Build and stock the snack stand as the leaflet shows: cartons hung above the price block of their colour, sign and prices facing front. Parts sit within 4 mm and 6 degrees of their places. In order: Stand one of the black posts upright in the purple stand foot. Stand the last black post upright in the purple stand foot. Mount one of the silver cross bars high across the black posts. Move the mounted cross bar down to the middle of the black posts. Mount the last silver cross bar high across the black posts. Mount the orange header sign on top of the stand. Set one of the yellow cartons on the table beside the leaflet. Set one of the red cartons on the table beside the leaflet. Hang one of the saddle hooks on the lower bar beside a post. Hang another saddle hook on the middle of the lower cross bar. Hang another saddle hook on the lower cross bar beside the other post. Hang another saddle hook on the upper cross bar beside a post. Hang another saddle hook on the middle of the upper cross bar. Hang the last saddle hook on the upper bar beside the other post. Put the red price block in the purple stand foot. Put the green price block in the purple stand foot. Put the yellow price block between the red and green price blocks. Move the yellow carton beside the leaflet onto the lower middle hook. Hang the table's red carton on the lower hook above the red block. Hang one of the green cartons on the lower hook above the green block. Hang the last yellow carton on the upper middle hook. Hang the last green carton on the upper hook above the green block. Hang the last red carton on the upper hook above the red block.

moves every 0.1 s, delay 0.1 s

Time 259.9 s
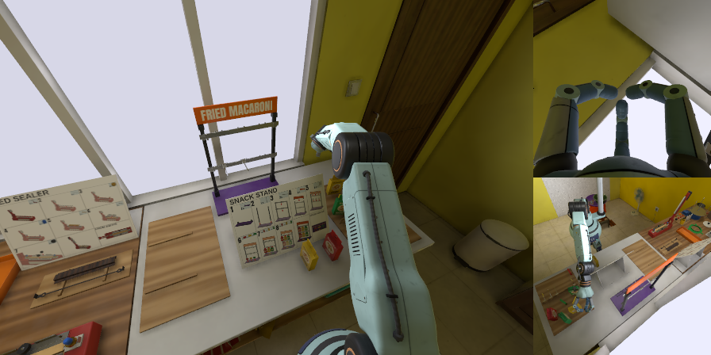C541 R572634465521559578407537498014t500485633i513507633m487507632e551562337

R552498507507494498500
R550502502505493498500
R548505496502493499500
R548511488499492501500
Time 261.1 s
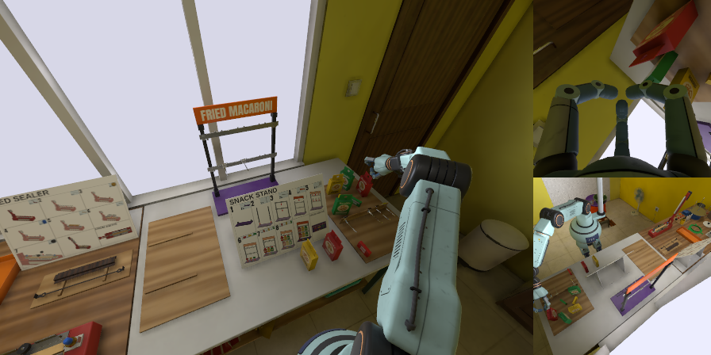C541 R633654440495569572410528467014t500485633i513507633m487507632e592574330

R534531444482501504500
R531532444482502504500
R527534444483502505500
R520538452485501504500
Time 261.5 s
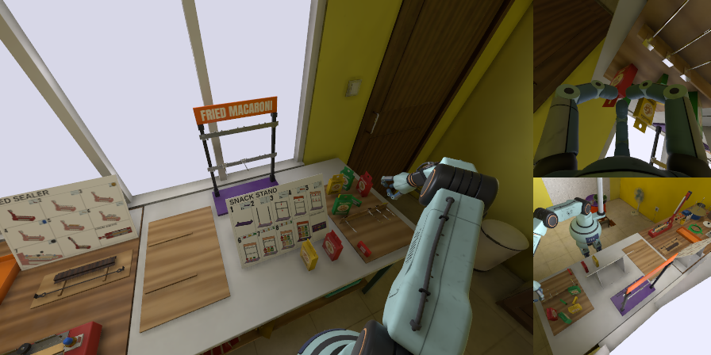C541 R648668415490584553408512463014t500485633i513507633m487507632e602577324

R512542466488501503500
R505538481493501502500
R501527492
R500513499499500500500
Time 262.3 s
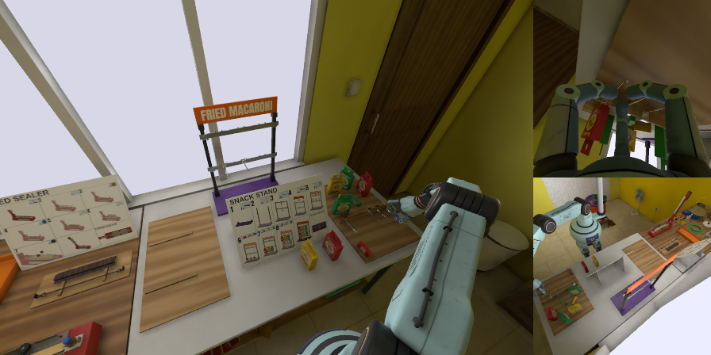C541 R654689399486592538407500464014t500485633i513507633m487507632e609588322

hold
R501505501
R501510502499500501500
R500512501
R500510501500500500500
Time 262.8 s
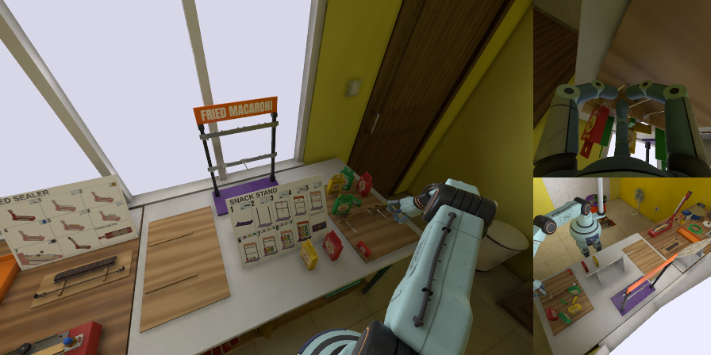C541 R654691399485592537407500464014t500485633i513507633m487507632e609591322

R500507500
R500504500
hold
hold
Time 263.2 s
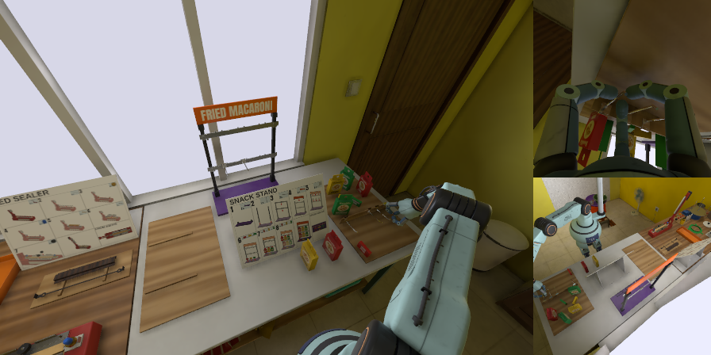C541 R654694399485592537407499464014t500485633i513507633m487507632e609594323

hold
Rt500505500i495498500m504498501
R500500501
Rt500505500i495497500m504498500
R500501500t500500499i499499499m505497499
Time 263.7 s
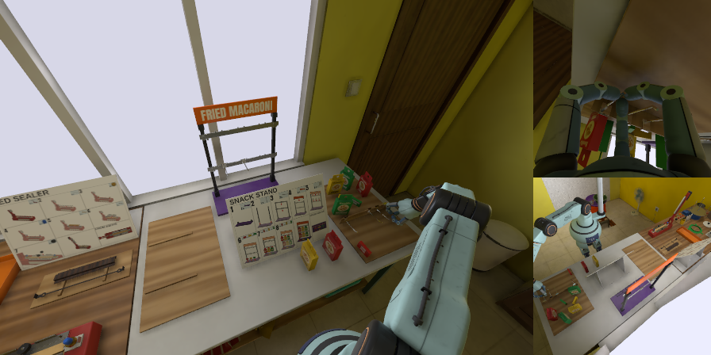C541 R654694399485592537407500464006t500489633i509506633m490506633e609594323

Rm505497499
hold
Rt500503499i497498498m501499498
Rt500506497i493496496m504497496
Rt500508496i490494494m507496494
R500500500i492494494m507495494
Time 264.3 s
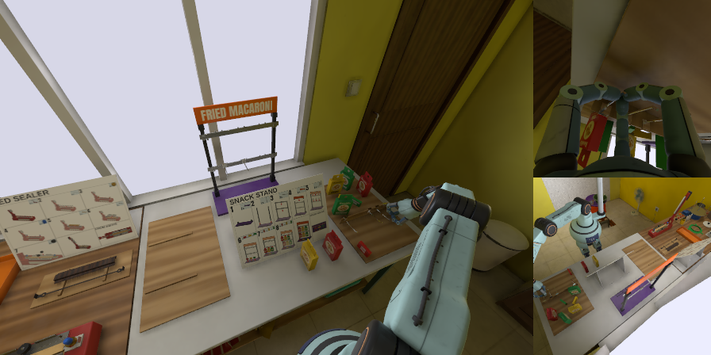C541 R654695399485592537407500464002t500489632i507505632m494504632e609594323

hold
hold
R500500500501500501500
R500500500504500502500
R500500500506500502500
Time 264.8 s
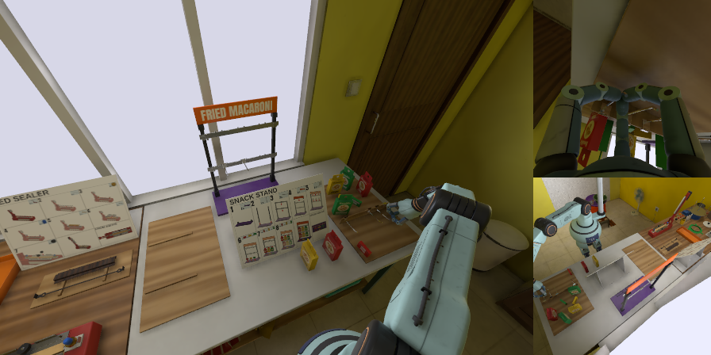C541 R654694399484591538407499464001t500490632i507505632m494504632e610595322

R500499500505500502500
R500498499503500501500
R500497500
R500497500501500500500t500504498i496496497m504496496
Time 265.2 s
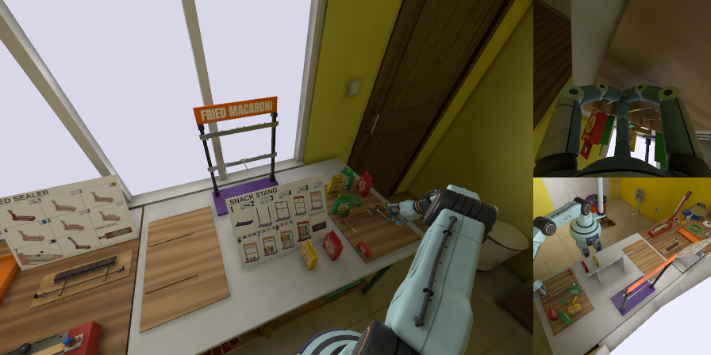C541 R654694399483588544407500464001t500490632i507505632m494504632e611593321

R500497500
R500497500
hold
R500500500
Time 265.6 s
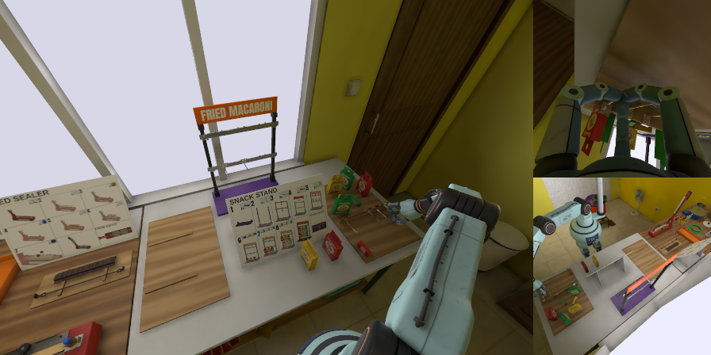C541 R654693399482588544407500464001t500490632i507505632m494504632e611592321

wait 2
R500498500
R500495500
R500489500499500500500
R500483501
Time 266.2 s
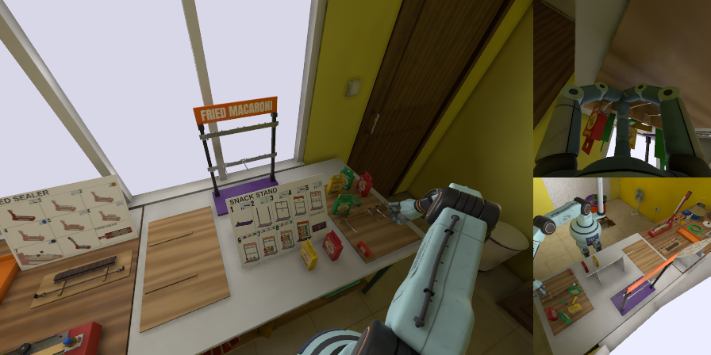C541 R654692399482588544407500464001t500490632i507505632m494504632e611591321

R500473504500500499500
R500465509503501497500
R497462525510504494500
R492463540515505492500
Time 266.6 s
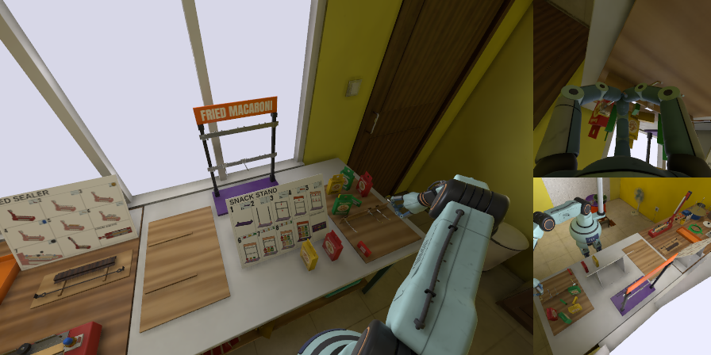C541 R654681401485588545407502464001t500490632i507505632m494504632e609583320

R484466549517506490500
R477468552517506489500t500505497i495494496m506496495
R469471548515505488500t500506496i494494495m507495494
R464471544512504488500
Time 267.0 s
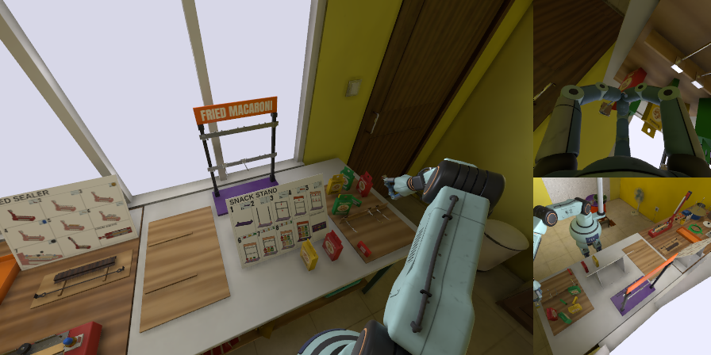C541 R648665422501576565406523475001t500490632i507505632m494504632e599573324

R461473537509504490500
R460476530506504492500i494494495
R461480523504503493500
R461482519502502495500
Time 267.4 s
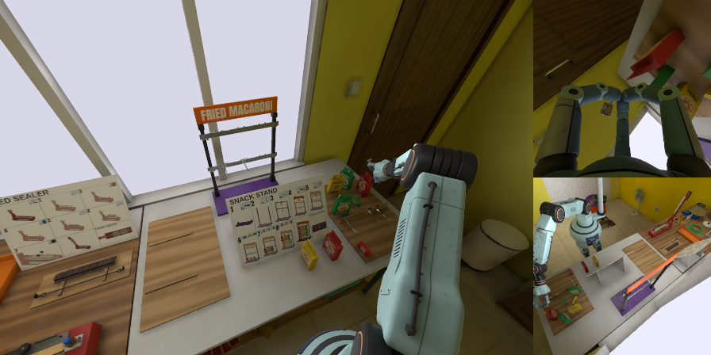C541 R633654438516565574409540485001t500490632i507504632m495504632e585565329

R459483516501502496500
R457485513500502496500
R456487510499501497500
R454488507498501499500
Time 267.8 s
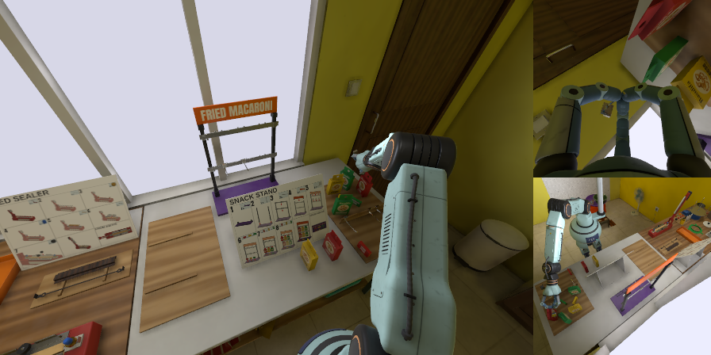C541 R615647445523563575412546488001t500490632i507504632m495504632e573559331

R452490504497501500500
R450492501496501500500
R449495498495500502500
R447496496494499503500
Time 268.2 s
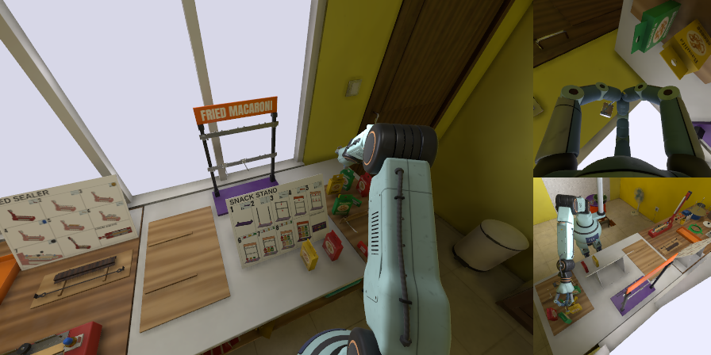C541 R595642447525565572413547488001t500490632i507504632m495504632e561554331

R446498493493499504500
R445499490493498505500
R443500488492498506500
R442501486492498506500
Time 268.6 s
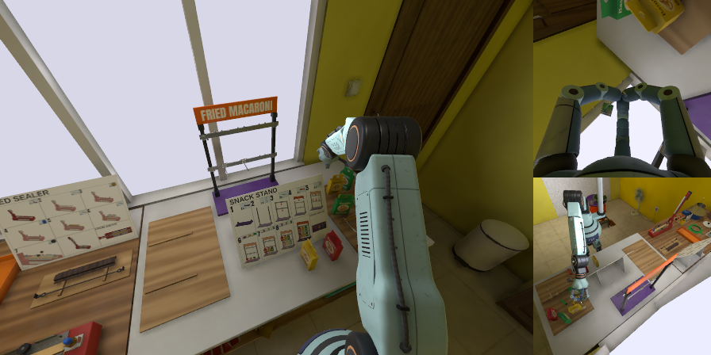C541 R571641444520572566410541482001t500490632i507504632m495504632e551550329

R440502485491497508500
R438502484491496509500
R438502483491496510500
R436502482491496511500
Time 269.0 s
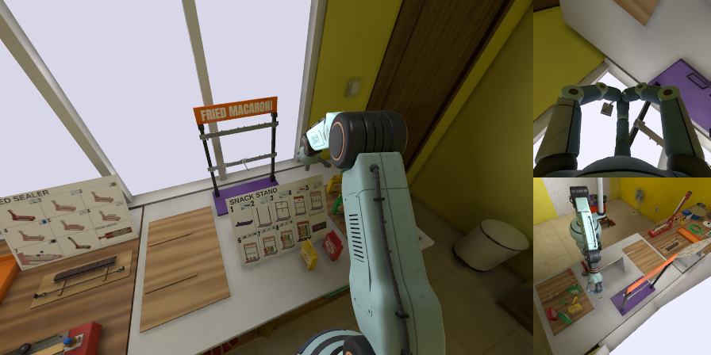C541 R546642438509582557408528474001t500490632i507504632m495504632e542546327

R436502484491495511500
R438502488492495512500
R443503500495496512500
R451503513498496510500
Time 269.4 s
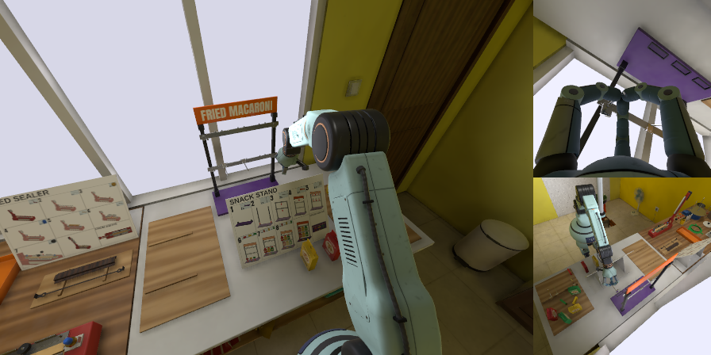C541 R518643430492588547406510466001t500490632i507504632m495504632e534546326

R467506523502497507500
R481507527506499505500
R491505522506500503500
R496503514504500502500
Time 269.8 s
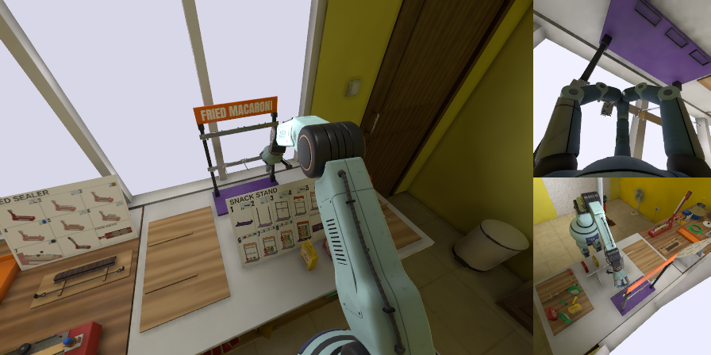C541 R501645438481586547407501463001t500490632i507504632m495504632e529555331

hold
hold
hold
hold
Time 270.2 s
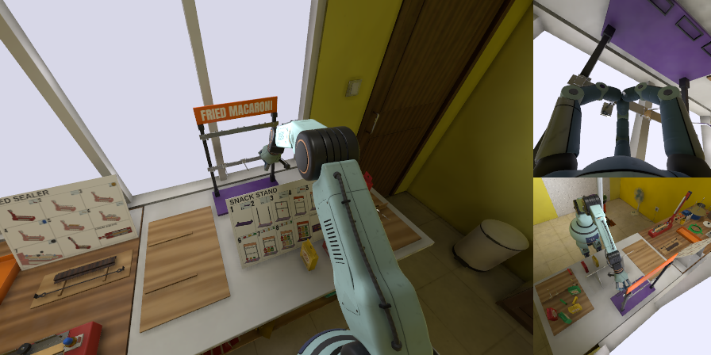C541 R500646442480584550407500462001t500490632i507504632m495504632e529557333

hold
R499502502502503503500
R498503502504505506500
R499505501503504505500
R500506501
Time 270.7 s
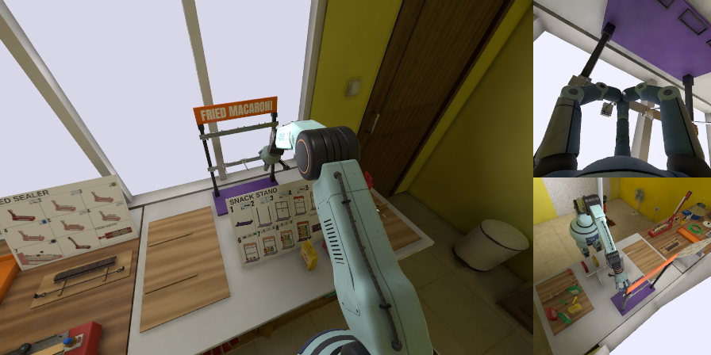C541 R500646442478582553406497466001t500490632i507504632m495504632e529557332

R500507501
R500505501
hold
R499501501
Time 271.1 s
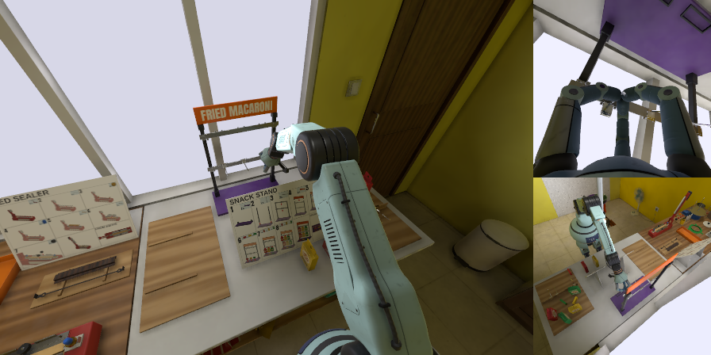C541 R500649443478581555406496467001t500490632i507504632m495504632e529558333

R499500502
R499500503
R499500503
R499500503499500500500
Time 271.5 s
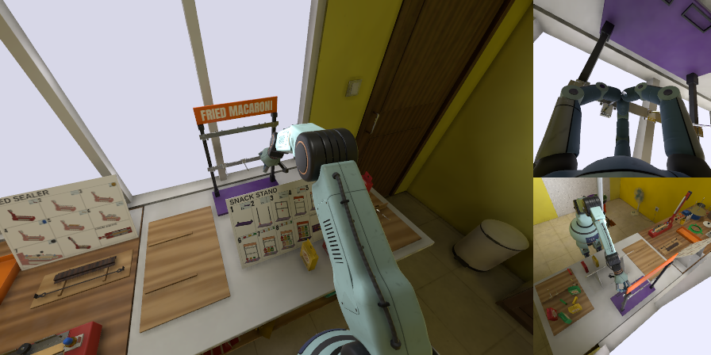C541 R499649444478581555406496467001t500490632i507504632m495504632e529559333

R499498502495499498500
R500496501491498496500
R499494500490501496500
R499494500490504496500
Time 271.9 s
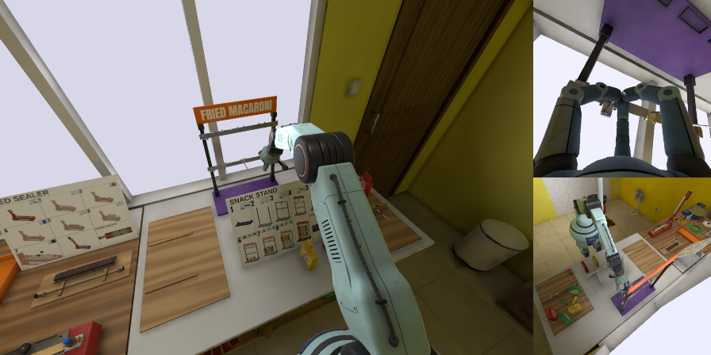C541 R499648444479585548406496466001t500490632i507504632m495504632e528562335

R499494500489502496500
R501495500490499496500
R502497499494499497500
hold
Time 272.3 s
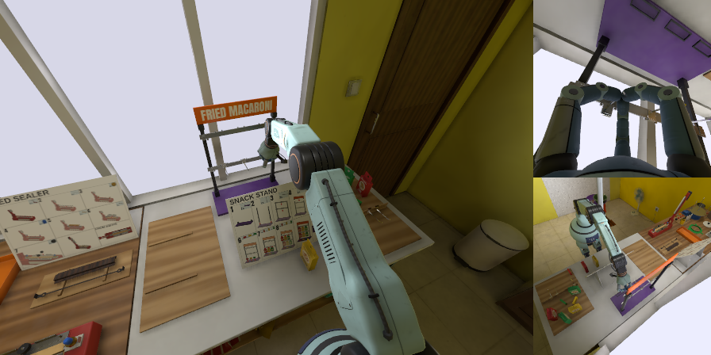C541 R499646444485592535405497469001t500490632i507504632m495504632e527571339

hold
R499500499500499500500
hold
R500500500
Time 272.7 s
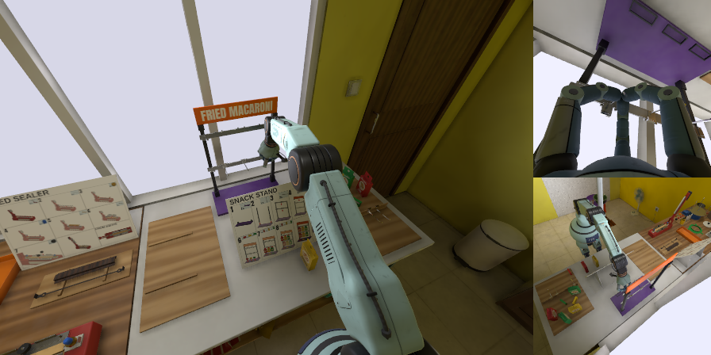C541 R499646443486593533405497468001t500490632i507504632m495504632e527572339

hold
hold
hold
R500501500499500501500
R500502500
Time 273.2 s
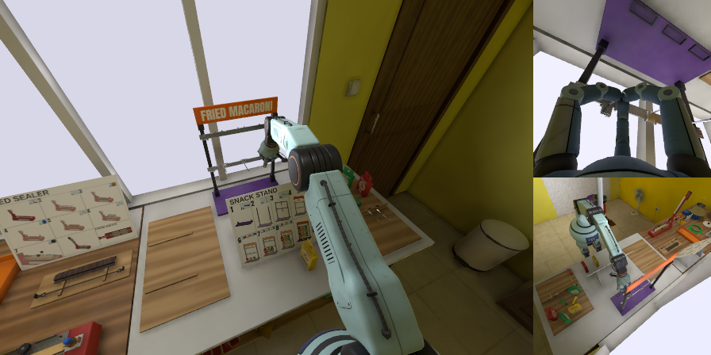C541 R499646443486593533405497468001t500490632i507504632m495504632e527572339

R500503500
R500504500
R499505500
R500506500
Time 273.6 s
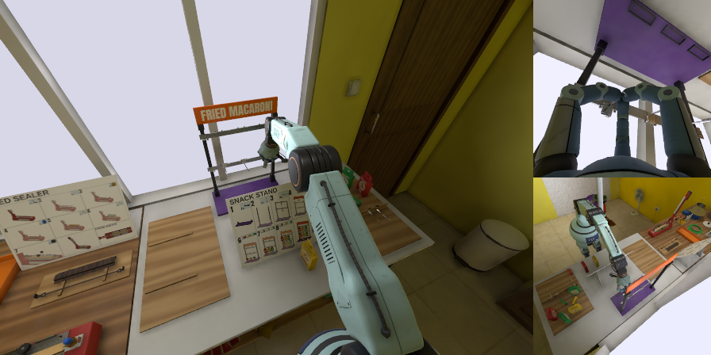C541 R499647443485593532405496468001t500490632i507504632m495504632e527573339

R500507500
R500506500
R500505500
hold
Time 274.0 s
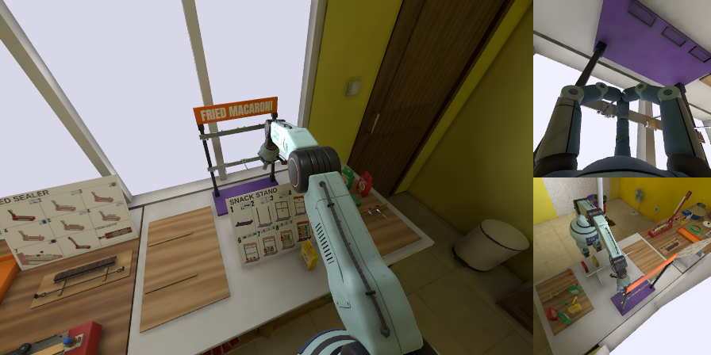C541 R499649443485593532405496468001t500490632i507504632m495504632e527574340

hold
hold
Rt500503498i497497497m503497497
Rt500501500i499500500m501500500
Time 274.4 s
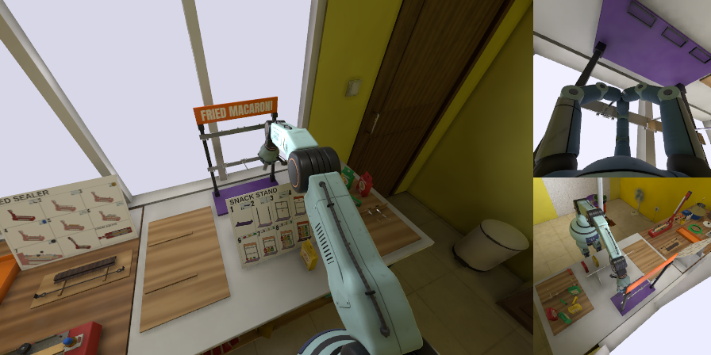C541 R499650443485593532405496468001t500490632i507504632m495504632e527574340

Rt500498500i502501500m498501500
Rt500496500i503502500m496502500
Rt500496499i504502499
hold
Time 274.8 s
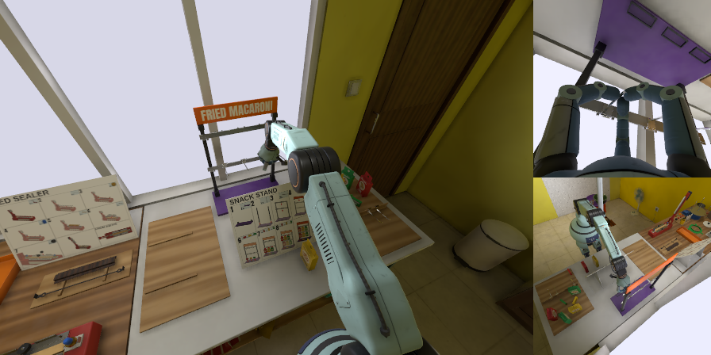C541 R499650443485593532405496468006t500487632i509506633m492506632e527574340

Rt500499500i503501500m496502500
hold
Rm497501501
Rm498500501
